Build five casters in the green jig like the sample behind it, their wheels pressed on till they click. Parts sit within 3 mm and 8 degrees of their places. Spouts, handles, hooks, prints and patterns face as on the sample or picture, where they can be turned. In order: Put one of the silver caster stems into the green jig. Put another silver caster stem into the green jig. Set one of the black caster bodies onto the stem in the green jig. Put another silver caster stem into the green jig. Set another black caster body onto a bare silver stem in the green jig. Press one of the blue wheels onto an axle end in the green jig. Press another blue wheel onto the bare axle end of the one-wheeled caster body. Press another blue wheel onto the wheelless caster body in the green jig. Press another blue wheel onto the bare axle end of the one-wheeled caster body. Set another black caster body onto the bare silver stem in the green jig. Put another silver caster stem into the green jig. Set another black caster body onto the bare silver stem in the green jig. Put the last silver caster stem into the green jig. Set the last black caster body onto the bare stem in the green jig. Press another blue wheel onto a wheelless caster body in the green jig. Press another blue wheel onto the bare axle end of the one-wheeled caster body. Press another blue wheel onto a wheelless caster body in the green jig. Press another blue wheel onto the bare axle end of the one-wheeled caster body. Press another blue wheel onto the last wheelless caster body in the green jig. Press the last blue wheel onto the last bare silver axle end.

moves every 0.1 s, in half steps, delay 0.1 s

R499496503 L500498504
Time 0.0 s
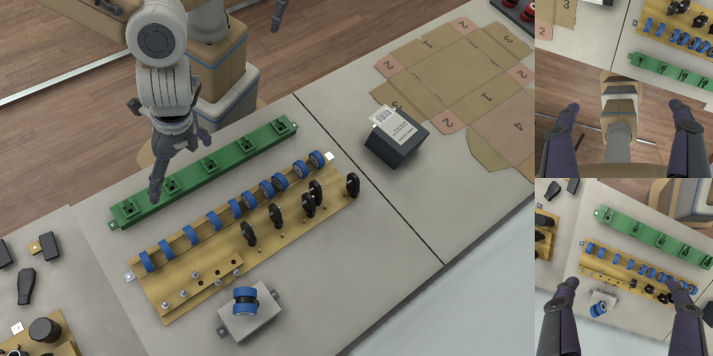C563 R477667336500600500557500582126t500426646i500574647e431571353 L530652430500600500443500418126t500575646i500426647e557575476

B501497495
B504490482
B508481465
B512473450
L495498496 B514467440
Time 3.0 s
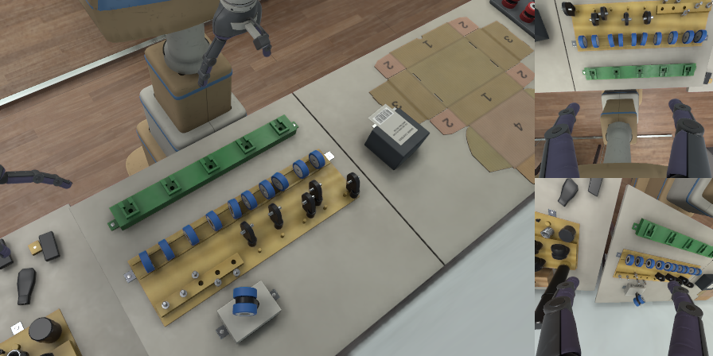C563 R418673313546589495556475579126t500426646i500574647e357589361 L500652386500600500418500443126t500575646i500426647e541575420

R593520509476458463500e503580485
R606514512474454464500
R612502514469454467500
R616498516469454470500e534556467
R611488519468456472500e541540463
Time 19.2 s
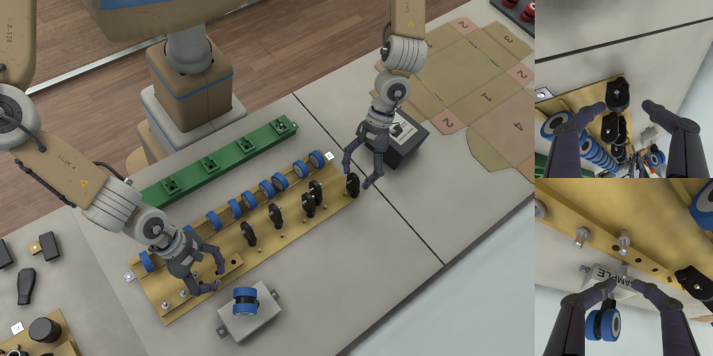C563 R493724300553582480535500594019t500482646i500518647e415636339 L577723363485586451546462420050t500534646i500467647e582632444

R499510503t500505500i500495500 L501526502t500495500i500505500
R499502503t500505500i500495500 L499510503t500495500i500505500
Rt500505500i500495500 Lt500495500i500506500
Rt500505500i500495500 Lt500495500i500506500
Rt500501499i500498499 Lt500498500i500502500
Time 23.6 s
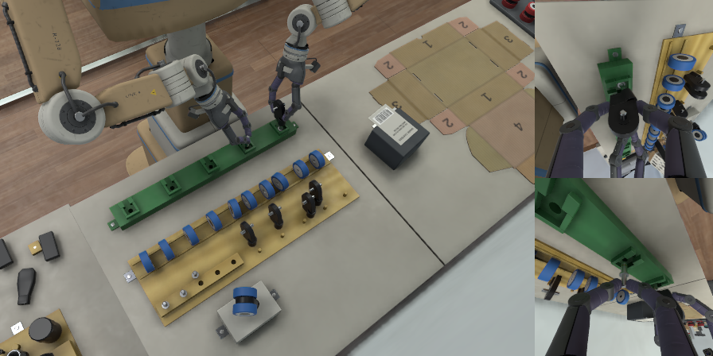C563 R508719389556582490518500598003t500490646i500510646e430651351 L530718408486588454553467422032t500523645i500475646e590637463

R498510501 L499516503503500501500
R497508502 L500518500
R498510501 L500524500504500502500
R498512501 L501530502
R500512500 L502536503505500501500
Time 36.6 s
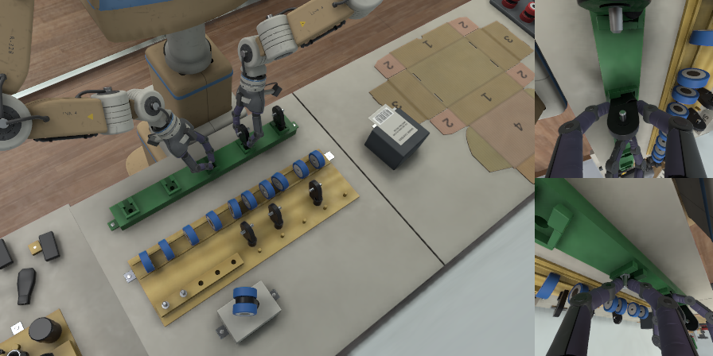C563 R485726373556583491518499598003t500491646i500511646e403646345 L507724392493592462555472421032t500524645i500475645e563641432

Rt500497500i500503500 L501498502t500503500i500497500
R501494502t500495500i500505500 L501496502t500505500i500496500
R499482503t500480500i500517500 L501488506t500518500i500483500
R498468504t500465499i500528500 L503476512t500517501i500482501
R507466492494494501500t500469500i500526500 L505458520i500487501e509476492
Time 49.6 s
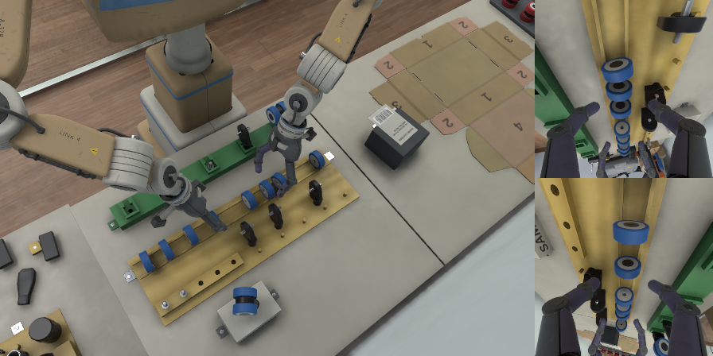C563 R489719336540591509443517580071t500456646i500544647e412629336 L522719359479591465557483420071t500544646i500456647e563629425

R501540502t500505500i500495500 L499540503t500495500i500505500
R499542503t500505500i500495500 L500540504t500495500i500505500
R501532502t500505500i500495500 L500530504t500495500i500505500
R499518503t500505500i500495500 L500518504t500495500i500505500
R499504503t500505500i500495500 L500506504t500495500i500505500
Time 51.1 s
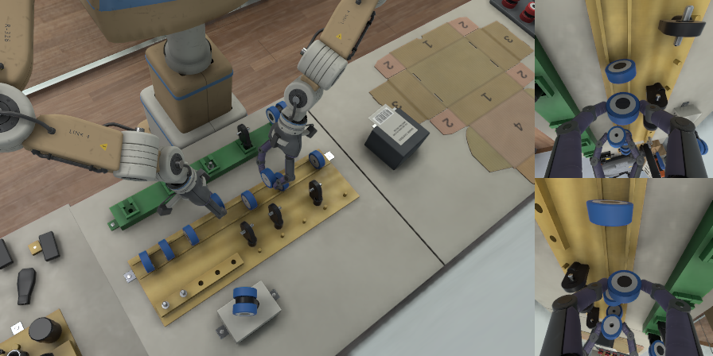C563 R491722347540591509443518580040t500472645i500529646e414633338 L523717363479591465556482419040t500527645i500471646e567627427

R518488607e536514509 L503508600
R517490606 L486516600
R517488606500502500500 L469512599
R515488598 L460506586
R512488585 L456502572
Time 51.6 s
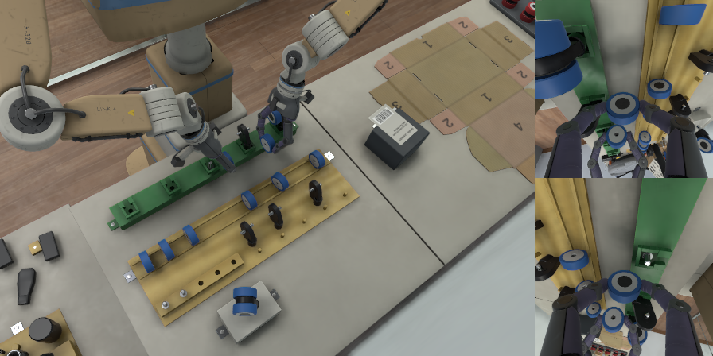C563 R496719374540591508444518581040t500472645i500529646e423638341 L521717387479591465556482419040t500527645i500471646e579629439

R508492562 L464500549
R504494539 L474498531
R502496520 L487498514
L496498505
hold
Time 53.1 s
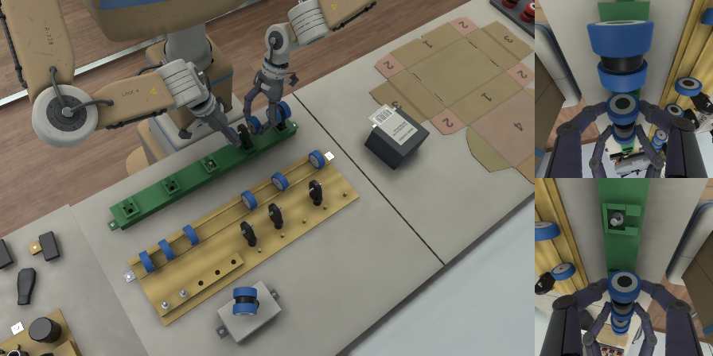C563 R498718388540591508444517581040t500472645i500529646e431642345 L513718399479591465556483419040t500527645i500471646e578633440

R507498505 L491496496
R509498508 L487496494
R511498512 L485496495
R514498513 L484496493
R516498512 L485498490
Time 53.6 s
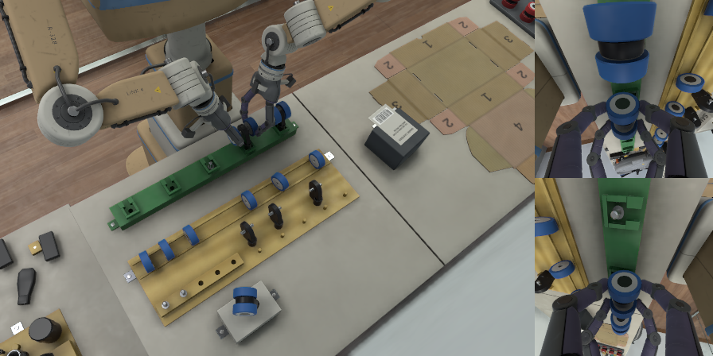C563 R500718390540591508444517581040t500472645i500529646e434643346 L511718398479591465556483419040t500527645i500471646e576634438

R515496514 L482498489
R514498513 L483498491e487496485
R517496513 L481496490
R518496515 L480496489
R518496515 L480496489
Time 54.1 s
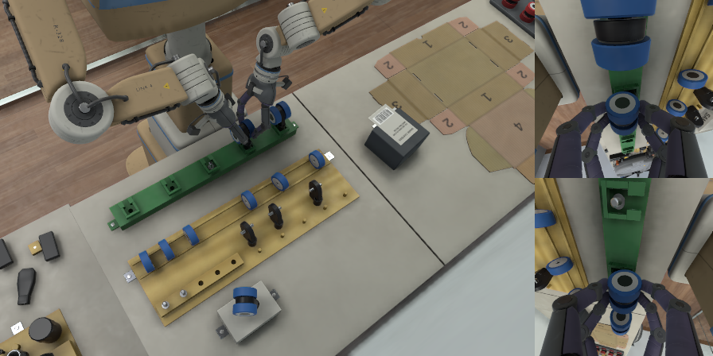C563 R502718391539592507443518581040t500473645i500529646e437643347 L509718396480592466556482419040t500527645i500470646e573633435

hold
hold
R510496506509500499500 L492494493502500508500
R505494497515500505500 L501494495510500513500
R503494494516500507500 L506494494512500514500
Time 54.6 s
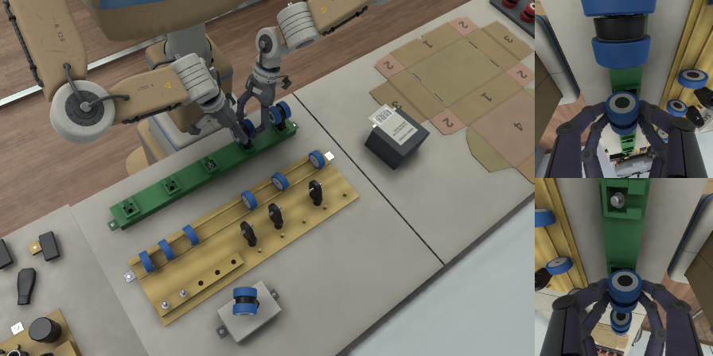C563 R503718391538592509443516581040t500473645i500529646e437642347 L509718396479592467556484419040t500527645i500470646e573633435

R500494493514500508500 L508492498513500511500
R498494497510500506500 L505494501508502507500
L504496502
hold
hold
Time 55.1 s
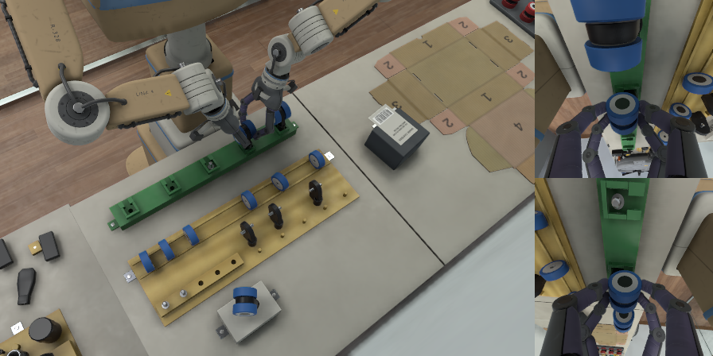C563 R503717390534592518443504582040t500473645i500529646e437641346 L510717395471593475556496417040t500527645i500470646e575631436

R498498501t500517495i500474492 L499498503t500483495i500526492
Rt500501500i500499500 L498498501t500499500i500501500
Rt500498500i500502500 Lt500502500i500498500
Rt500496500i500503500 Lt500504500i500497500
Rt500489500i500509500 Lt500511500i500491500
R499496503t500484500i500514499 L499496503t500517500i500486500
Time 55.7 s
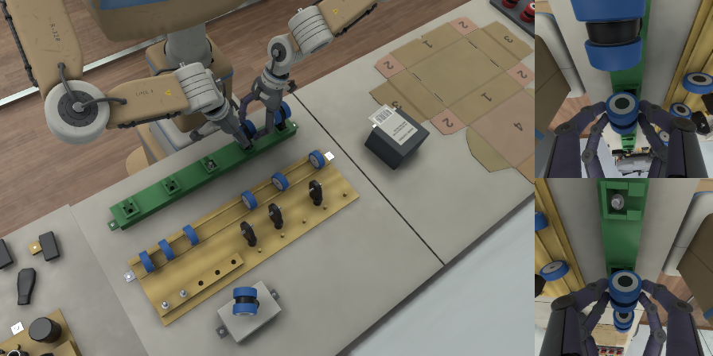C563 R503718390534592518443504582047t500469645i500533647e437640346 L510717395471593475556496417047t500530645i500467647e575631436

R499488503t500488500i500511499 L499486503t500512501i500489500
R498474501t500494500i500505500 L501474502t500506500i500495499
R495456499499500498500 L503456505497500499500
R491444496495500496500 L507444508496500498500i500501500
R484448493490500494500 L511448512492500493500
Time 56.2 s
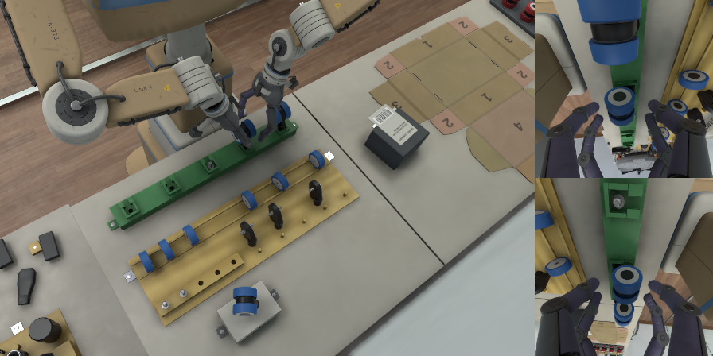C563 R503713389534592518443505582071t500456646i500544646e437638344 L511712395471592475556495418071t500544646i500456646e577628436

R481458490483500491500 L515460514487498489500
R483476494486500492500 L512476514487498489500
R488486495490502494500 L509486511492500493500
hold
R498496501 L501496502
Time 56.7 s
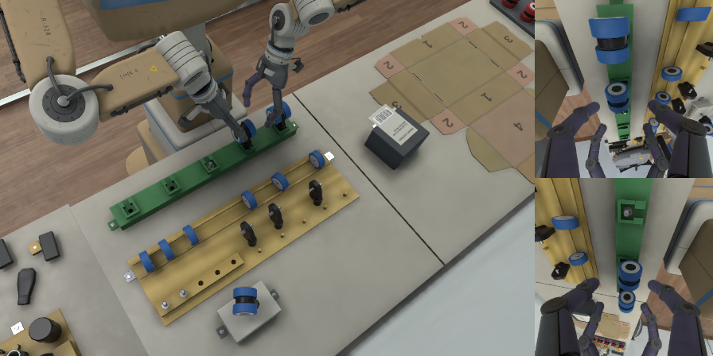C563 R499704387540591508444517581071t500456646i500543647e436634342 L514704398478591466556484419071t500544646i500457647e579623436

hold
hold
B500499500
B500493500
B500481500
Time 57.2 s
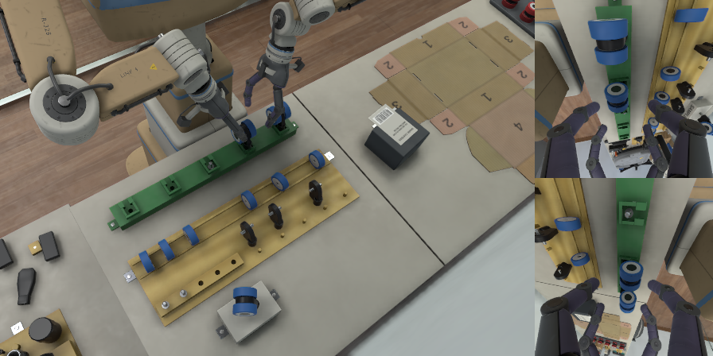C563 R499704387540591508444518581071t500456646i500543647e436633342 L514704398478591466556483419070t500544646i500457647e579623436

L496498500499500498500 B500467500
B500455500
B499445500
B499439500
B500437500
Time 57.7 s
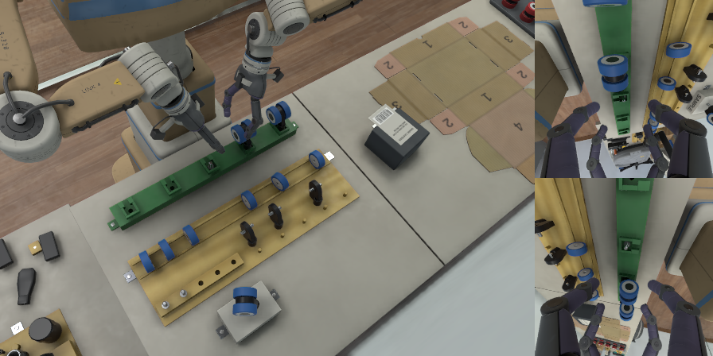C563 R481704374540591508444518581071t500456646i500543647e415633328 L496704385478591466556483419070t500544646i500457647e558623422

B500437500
B499442499
B499450499
B500462500
B500474500
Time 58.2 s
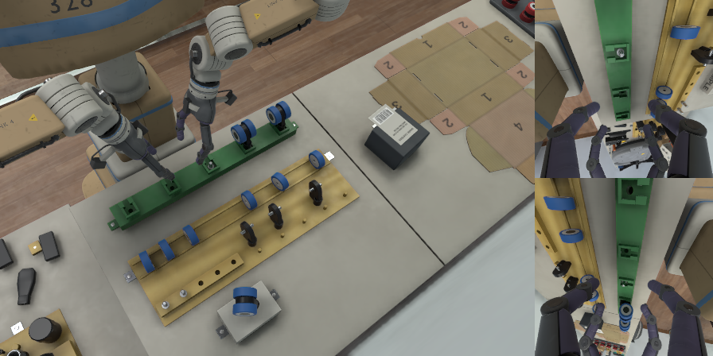C563 R457704358540591508444518581071t500456646i500543647e395633314 L473704369479592466556483419070t500544646i500457647e539623408

B500488500
hold
hold
hold
hold
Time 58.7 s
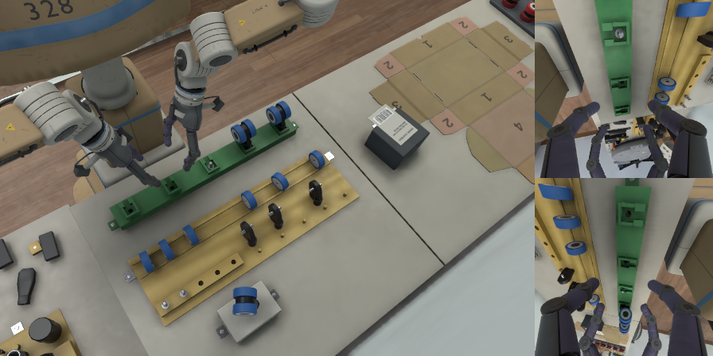C563 R453704355540591508444518581071t500456646i500543647e390633310 L469704366478591465556483419070t500544646i500457647e533623405

hold
hold
hold
R503500494500504500500t500505501i500495500 L513498502t500495500i500505500
R507502480501510497500t500512501i500488500 L530500499
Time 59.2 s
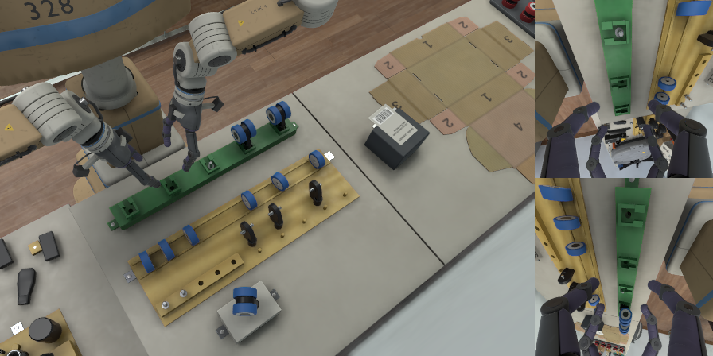C563 R453704355540591508444518581071t500456646i500543647e389633310 L468704366478591466556483419070t500544646i500457647e533623405

R513508462504518495500t500512500i500488500 L555504496t500499500i500502500
R520512447506524494500t500512500i500488500 L578508494497502499500t500491499i500513498
R525516432508530493500t500512500i500488500 L596510495t500499500i500501500
R527518427507534492500t500505499i500493499 L605510494t500491499i500512498
R527518422507536492500t500515495i500478493 L609510492497500499500t500503501i500496501
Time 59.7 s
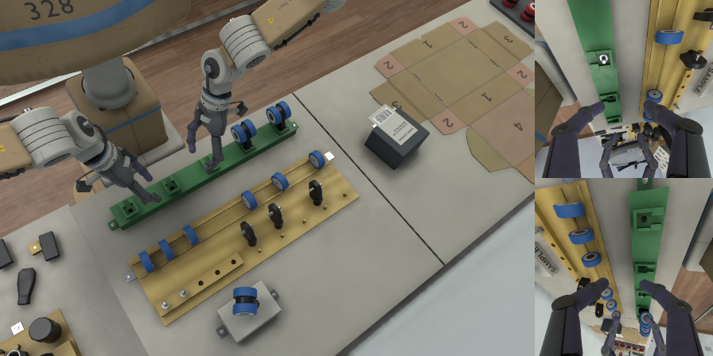C563 R457707344544590504460516590041t500472646i500529647e383636309 L484706365479591465555482419053t500536645i500466646e543622417

R527518422508536491500t500504499i500494499 L608510491
R525516423507536489500t500514496i500482494 L606510492499502498500
R526518425506536490500t500495502i500507503 L608508491498502497500e515486533
R527518422507536492500t500495502 L609510492e511490526
R528518424507534492500 L607510493497500499500i500499500e506492515
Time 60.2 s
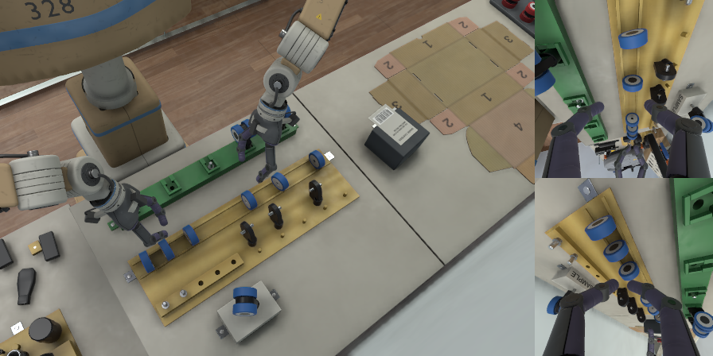C563 R465712322551586495492511599010t500485643i500512643e377639310 L513709362479591464554480418059t500538646i500463647e550619431

R528518424507536492500 L609510492497500499500
R529516423507536492500 L608508491496502498500
R526516429507534492500 L600510493
R522514439507530492500 L588508493
R514508457503522494500 L562504496
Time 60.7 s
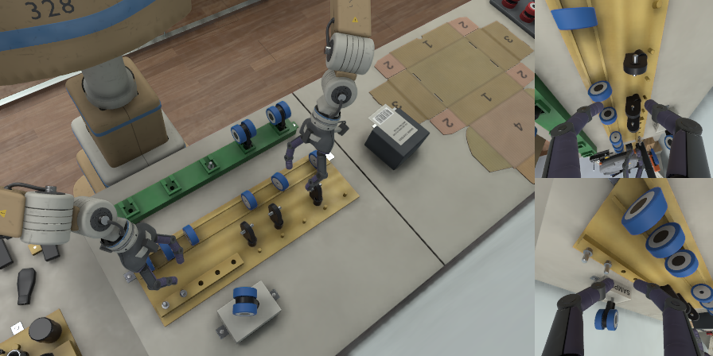C563 R472718302553583484524503597028t500477646i500522646e381642312 L542712359479590463553478418060t500538646i500462647e550619433

R508504474502514496500 L538500499
R502500487 L518498499499500498500
hold
hold
hold
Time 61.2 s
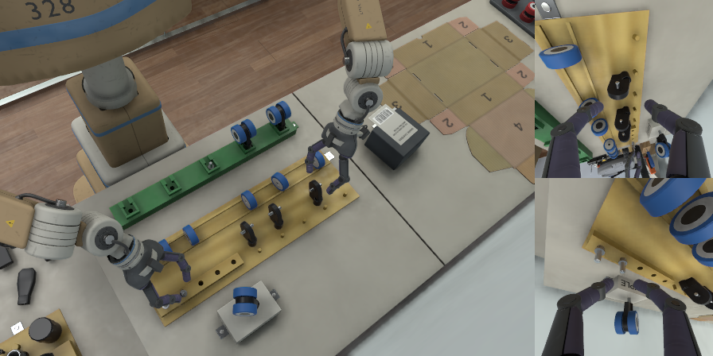C563 R475720295553582481535500594028t500477646i500522646e384643314 L552714358479590462553478418060t500538646i500462647e549619430

hold
hold
hold
L495496503
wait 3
R496502498499500498500
R495508496
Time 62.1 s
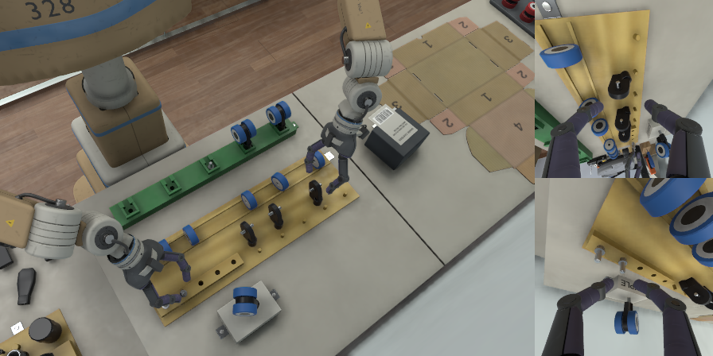C563 R475720295554582480535500594028t500477646i500522646e384643314 L552714358479590462553478418060t500538646i500462647e549619430

R496506498
hold
hold
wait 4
R496496500
hold
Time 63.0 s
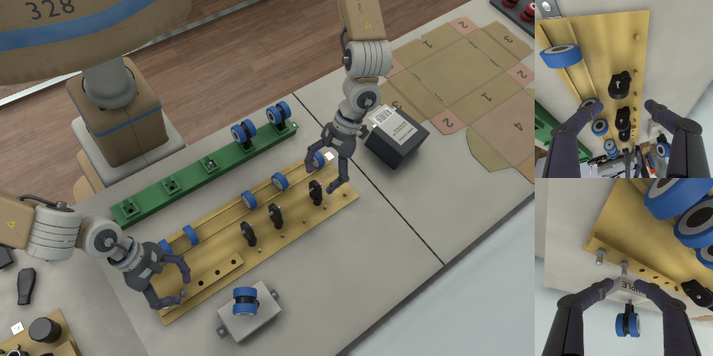C563 R475721294554582480535500594028t500477646i500522646e384644314 L552714358479590462553478418060t500538646i500462647e549619430

hold
hold
R497502502t500505500i500496500 L498520497t500495500i500505500
R497506502 L499544491499498498500
R498516501i500496500 L499560491t500495500i500505500
R498520501t500505500i500496500 L501558495t500495500i500505500
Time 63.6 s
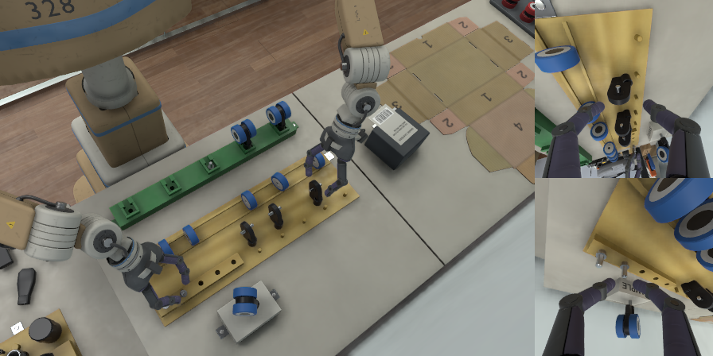C563 R474722294554582480535500594023t500481646i500520646e384644314 L552718357479590462553478418054t500535646i500465647e548623428

R497516502t500505500i500496500 L501544497t500495500i500505500
R497510502i500496500 L500526500t500494500i500505500
Rt500505500i500496500 L498508501t500494500i500505500
Rt500505500i500496500 L497500502t500494500i500506500
Ri500496500 Lt500494500i500506500
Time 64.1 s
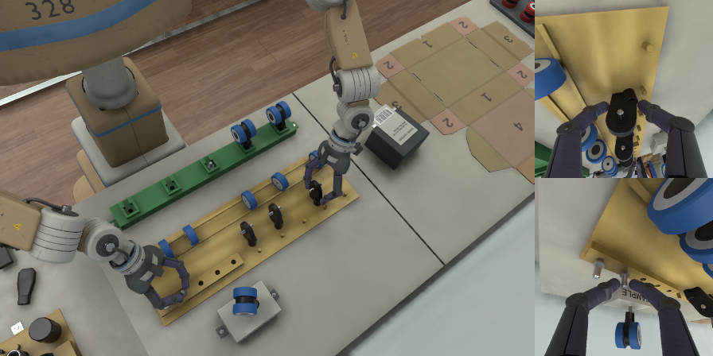C563 R475726294554582480535500594011t500487646i500514646e385646316 L553729356480590462553477418040t500528646i500471647e543630423

Rt500505500i500496500 Lt500498499i500502499
Rt500502499i500497499 Lt500487496i500519494
R498496501t500506497i500491496 L497494502t500475489i500535484
R498486501t500509495i500485493 L497484502t500468484i500545475
R498474504t500510495i500484493 L497468502i500544476
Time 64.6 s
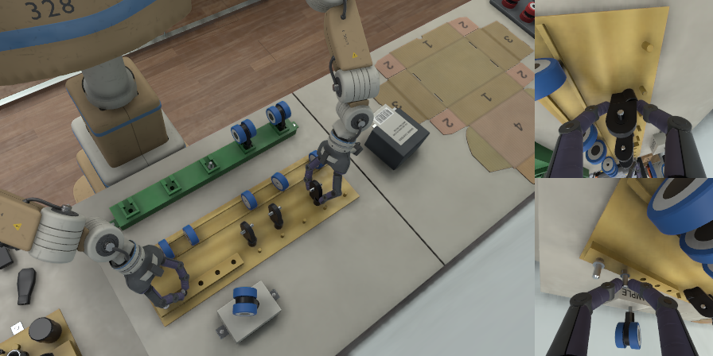C563 R475726294554582480535500594005t500491646i500512647e385646316 L553729356480590462553477419033t500524646i500474646e543630423

R496454514 L489444504t500469485i500544476
R493442527e486478480 L475428510
R486452556500496500500 L444436519501500502500i500545476
R481472583500492500500 L414458527504500502500
R480486597500490500500 L395478531e511488526
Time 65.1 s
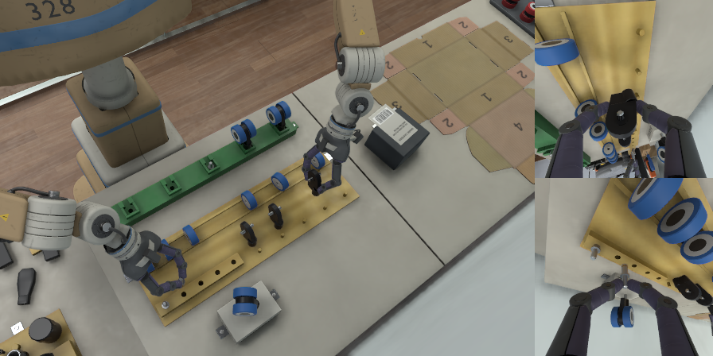C563 R473716300554582480534500594003t500491645i500511646e381642312 L547716358481590462554477419032t500523645i500475646e549621431

R478494598500492500500 L391492531504500502500e505498516
R478498598500492500500 L391498531e501506509
R478498598500492500500 L392498533502500503500e497510499
R481498599500492500500 L392496533502498503500e495514496
R479500600500492500500 L392498533e492518486
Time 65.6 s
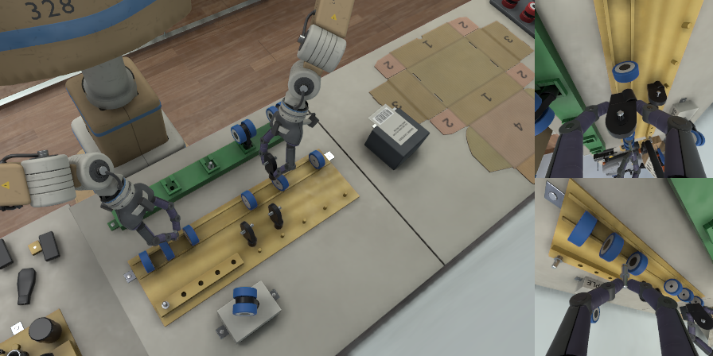C563 R468714328556582484526501597003t500491645i500511646e377648315 L517714367479591464555480419032t500523645i500475646e551622436

R480498597500492500500 L394498532502500503500
R479498595500490500500 L395498531504500502500
R482502589502492499500 L399500529504500502500
R485506574500494500500 L413504525
R489510553 L438510520501500502500
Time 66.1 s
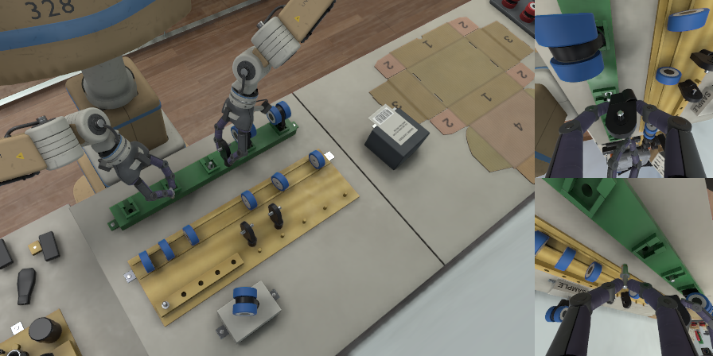C563 R464715351557582488519501598003t500491645i500511646e378654320 L493714374478591465556482419032t500523645i500475646e548626430

R494512529 L468514512
R497510511 L489510504
hold
R498498501502500499500 L498498501
hold
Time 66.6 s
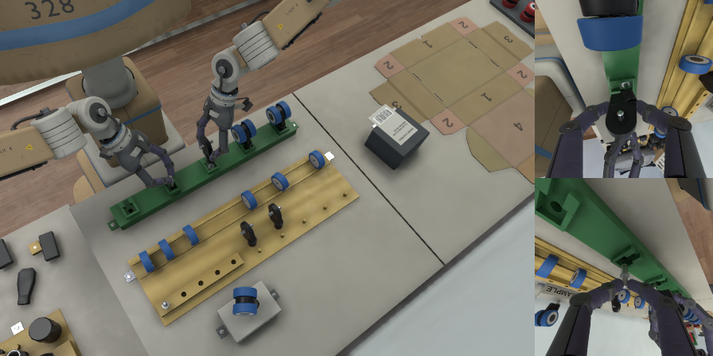C563 R463718358556582489518501598003t500491645i500511646e380656323 L485717377478591466556483419032t500523645i500475646e545631427

hold
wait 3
L500498500
hold
hold
hold
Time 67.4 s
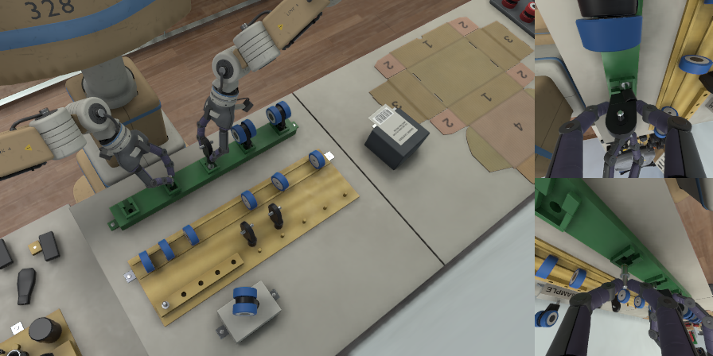C563 R463717358557582489518500598003t500491645i500511646e380656323 L485717377478591466556483419032t500523645i500475646e545631427

R496504498504500500500 L498500501497500495500
R498510497507500500500 L496504500495498491500
R498510497504500500500 L496510500
R496510498502500499500 L498514501
R497508499 L498516501502500499500
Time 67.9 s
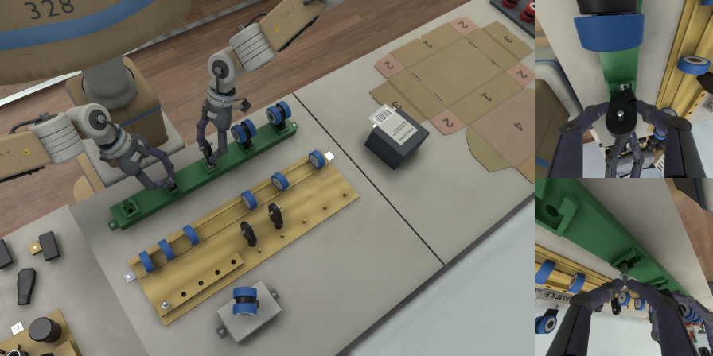C563 R462720357557582492518497598003t500491645i500511646e379656322 L485719377481591464556480420032t500523645i500475646e544633427

R498510501 L498518501503500501500
R498510501 L501526502504500502500
R498512501 L501532502506500503500
R499512503 L502540503
R500512500 L502544503505500501500
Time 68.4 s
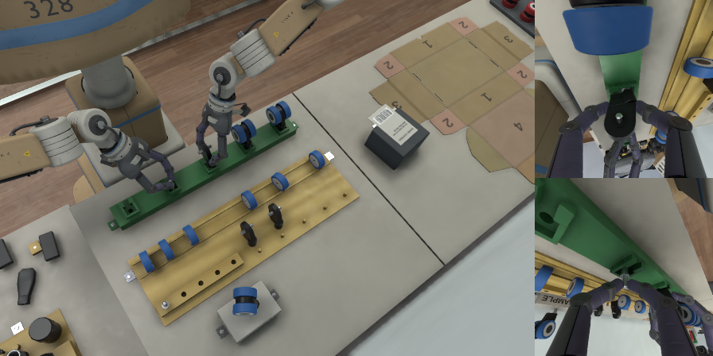C563 R462723358557582492518497598003t500491645i500511646e378656322 L484722376480591465556482419031t500522644i500474646e543635427

R500510500e505498497 L503538505
R500506500 L503526505
R500504500 L501510506
L501498506502500499500
L500496504501500497500
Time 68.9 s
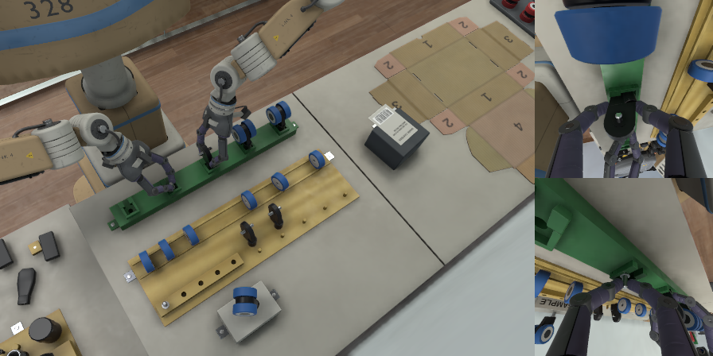C563 R462726357557582492518497598003t500491645i500511646e379656322 L484724376479592466556483419031t500522644i500474646e543636427

hold
R498498504
hold
Rt500507497i500488495 Lt500477491i500535485
R498496501t500502499i500496498 Lt500492498i500513497
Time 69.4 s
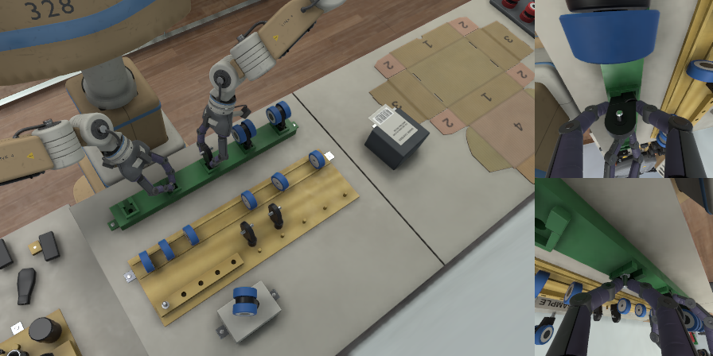C563 R462726357557582492518497598003t500491645i500511646e379656322 L485724376480592466556482419032t500523644i500474646e543636427

R499496498t500499500i500501500 L498498501t500501500i500499500
Rt500497500i500503500 Lt500503500i500497500
R498496501t500495500i500505500 L498494501t500504500i500496500
R498490501t500486500i500511500 L498484504499500498500t500513501i500489500
R497482499t500487500i500509500 L494468506t500514501i500489500e507478492
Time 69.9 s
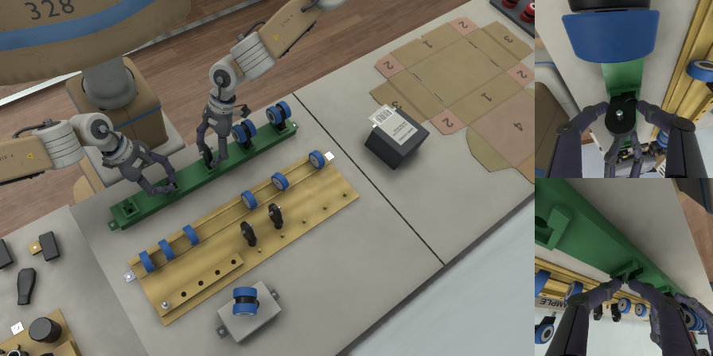C563 R462725357557582492518497598011t500487645i500515646e379656322 L485723376480592466556482419040t500527645i500470646e543636427

R498470489t500492500i500506500 L490444510500500500500t500510501i500492500e510464485
R499464475 L487422514i500497500e512452481
R501472453498502501500 L495408512e514438480
R503484433498506501500 L506402503e511424480
R502494423498508501500 L528410484500500500500e513422495
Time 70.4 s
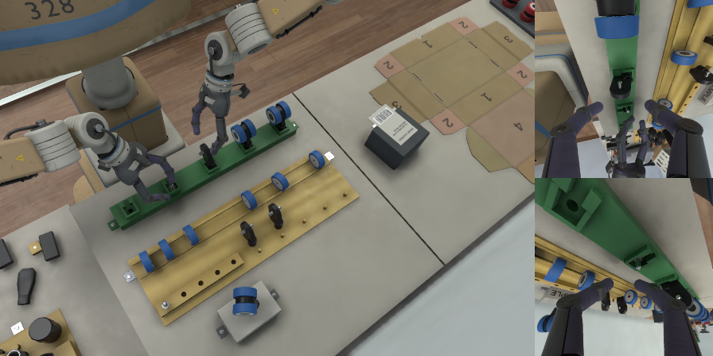C563 R463719350557582491519497598029t500477646i500523646e377653319 L483705379480592465556481420061t500539646i500462646e545626424

R502498420498506501500 L547424466499498498500
R503498422500506500500 L564444451
R503498422500506500500 L574458443497500499500
R503500422497506499500 L576466440
R502500420497506499500 L578466439497498499500
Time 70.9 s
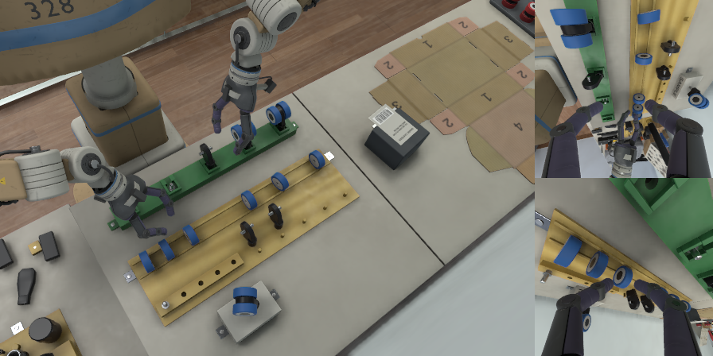C563 R464719328556582487525498597029t500477646i500523646e374647314 L499690367481591464557480420061t500539646i500462646e550610427

R502498423498506501500 L575474438497498499500
R502498423498506501500 L575486438495498499500
R503500422497506499500 L568518442
R502498420499506498500 L559548447e487522470
R502498420500506500500 L546574455
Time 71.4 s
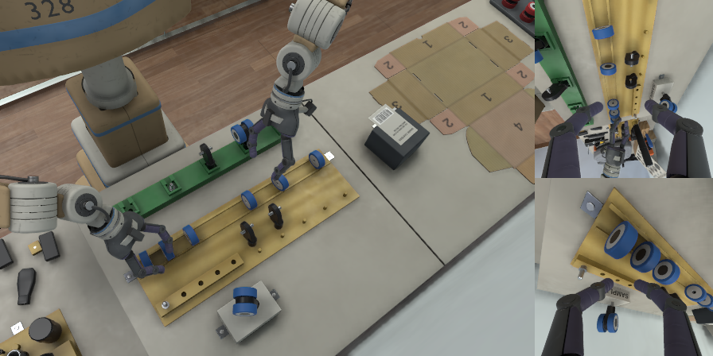C563 R465719307555582483530499595029t500477646i500523646e373644312 L518689351482590462558478421061t500539646i500462646e550608427

R501498426498506501500 L532584463
R502498439 L522586474
R501498451497504499500 L515580482
R501498465 L507560489
R500498479500502500500 L501536495
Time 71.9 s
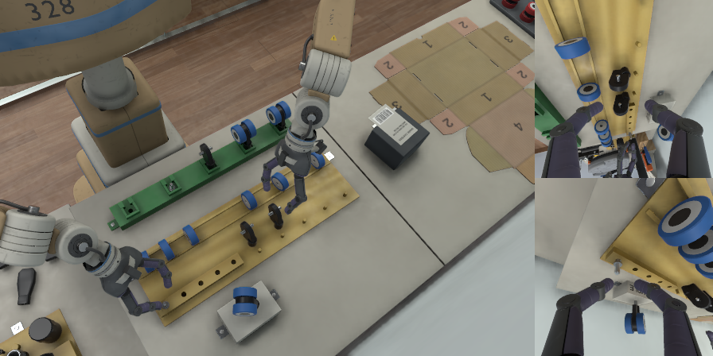C563 R466720290554582480534500594029t500477646i500523646e375641310 L526710342482590462558478421061t500539646i500462646e545619419

L500514500
hold
hold
hold
R498498501
Rt500504500i500496500 L498502501t500495500i500505500
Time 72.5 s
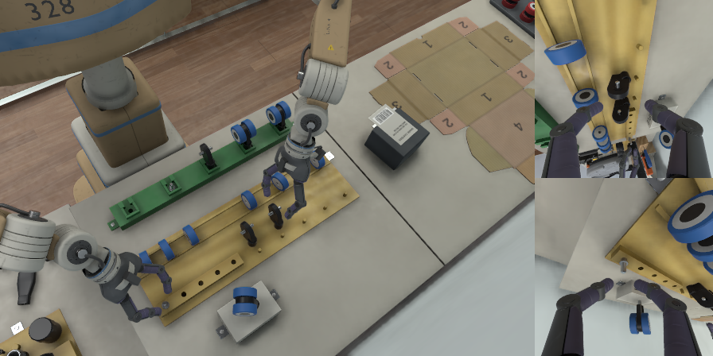C563 R466720288554582480534500594029t500477646i500523646e376640310 L526713342482590461558478421061t500539646i500462646e543622418

R497506499 L499520498
R499516498i500496500 L500542496499502498500t500495500i500505500
R499524498t500504500i500496500 L501558495t500495500i500505500
R498524501t500504500i500496500 L501560495t500495500i500505500
R499518503i500496500 L501546497t500495500i500505500
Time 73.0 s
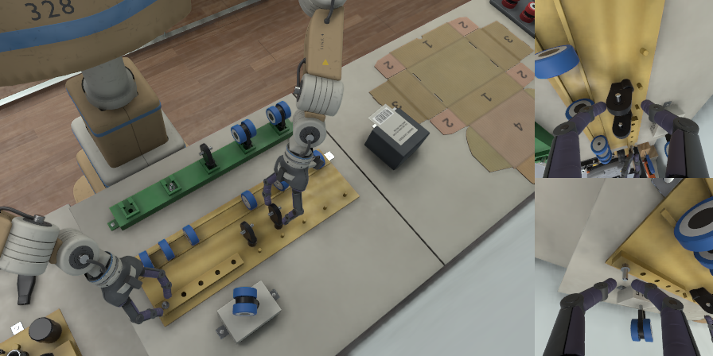C563 R466724287554582480534500594019t500482646i500518646e377642311 L527723340482590461557477421048t500532646i500467647e540627415

R499508503t500504500i500496500 L500526500t500495500i500505500
R497502502t500504500i500496500 Lt500495500i500505500
Ri500496500 L499500503t500495500i500505500
Rt500504500i500496500 L499496503500500500500t500498500i500505500
Rt500504500i500496500 Lt500494498i500509498
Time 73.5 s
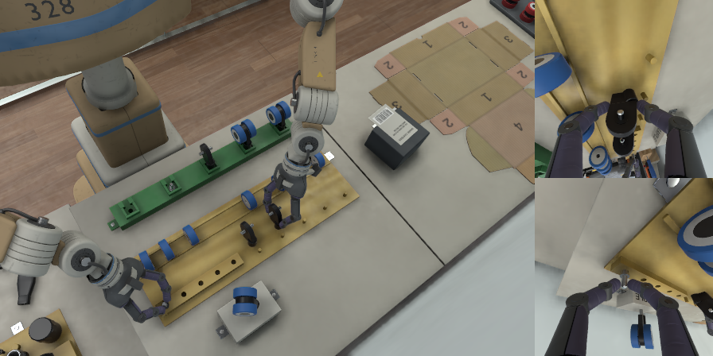C563 R466726287554582480534500594008t500488646i500512646e378643312 L527729340482590461557477421037t500526646i500473647e536632413

Ri500498500 Lt500482493i500526490
R499496503t500502499i500495498 L498496501t500471487i500541479
R499486503t500505497i500488495 L498486501t500469485i500544476
R499472503t500509495i500483492 L497470502t500469485
R498450504i500485493e494474485 L484450505
